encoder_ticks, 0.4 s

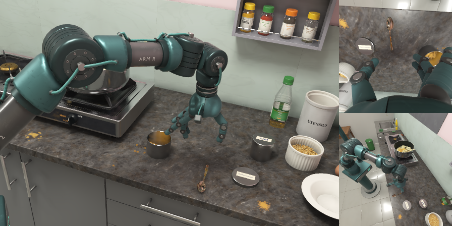R joints -4 43 63 -1 71 -135, 725 46 154, 6 1 -100, -75 66 -4, 83, tips 0 -52 145, 35 102 129, 12 50 147, -12 50 147, -35 100 131. Camera 235 -663 749, 39 75 -53, 90 -43 6
2007,2535,2769,2041,2851,514,83,0,-52,145,35,102,129,12,50,147,-12,50,147,-35,100,131

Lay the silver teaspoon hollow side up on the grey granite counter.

2006,2535,2768,2044,2853,512,117,0,-70,144,35,102,129,12,68,147,-12,68,147,-35,103,128
